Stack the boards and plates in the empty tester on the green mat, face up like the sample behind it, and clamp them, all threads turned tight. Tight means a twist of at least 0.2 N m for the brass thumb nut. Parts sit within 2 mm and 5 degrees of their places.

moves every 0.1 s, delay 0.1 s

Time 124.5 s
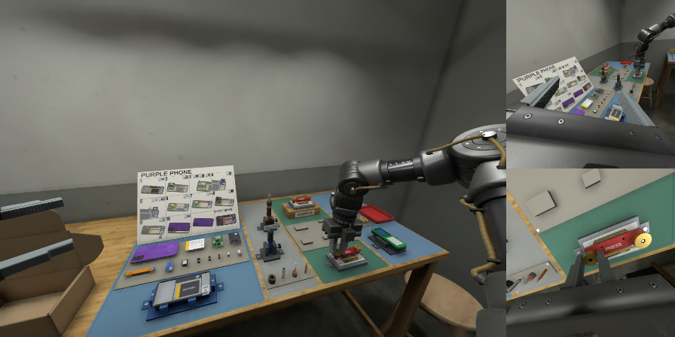C518 R572613368500600500600500500024e607516324 L407546321564507577570536438110e348586227

R500500500500564500500
R500500500500563500500
R500500500500563500500e506510501
R500500500500564500500
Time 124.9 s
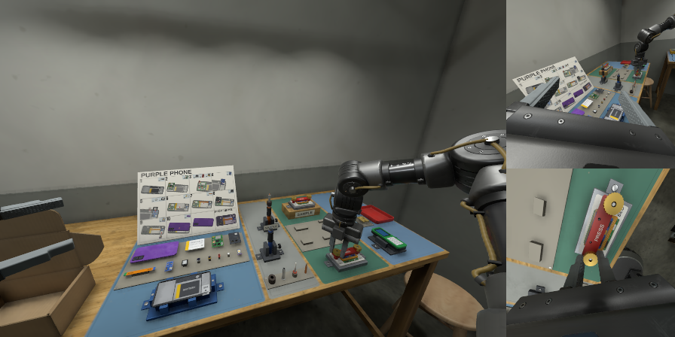C518 R572613368500600500567500426024e608518324 L407546321564507577570536438110e348586227

R500500500500564500500
R500500500500563500500
R500500500500564500500
R500499500500564500500
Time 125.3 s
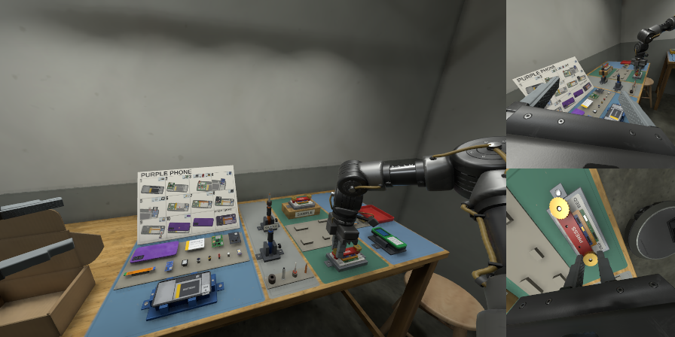C518 R572613368500600500490500401024e610521325 L407546321564507577570536438110e348585227

R500499500500564500500
R500499500500564500500e500499500
R500499500500564500500
R500499500500563500500
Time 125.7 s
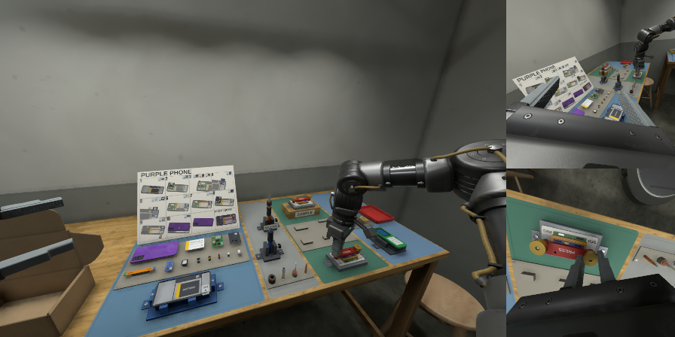C518 R572613368500600500419500442024e611522325 L407546321564507577570536438110e348586227

R500499500500563500500
R500499500500559500500
R500499500500540500500
R500499500500519500500
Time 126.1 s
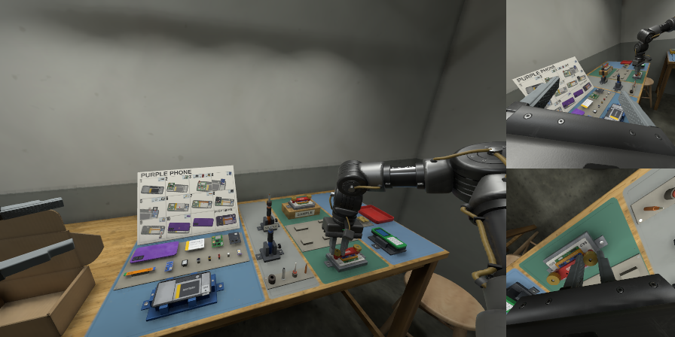C518 R572613368500600500401500517024e611523325 L407546321564507577570536438110e348586227

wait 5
R500498500
hold
hold
R500498500500477500510
R500498500500453500508e499497499
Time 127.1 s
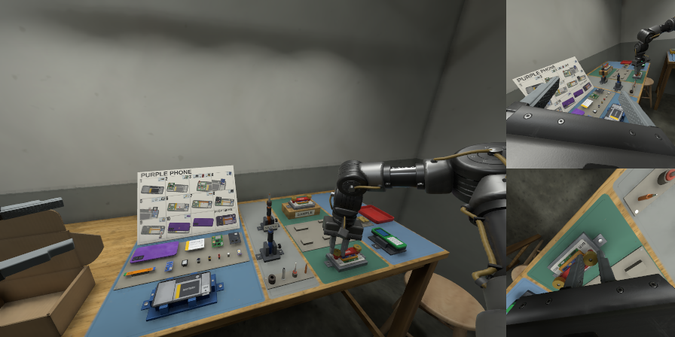C518 R572613368500600500403500525024e611524325 L407546321564507577570536438110e348586227

R500498500500438500500
R500499500500437500500
R500500499500436500500
R500500499500436500500
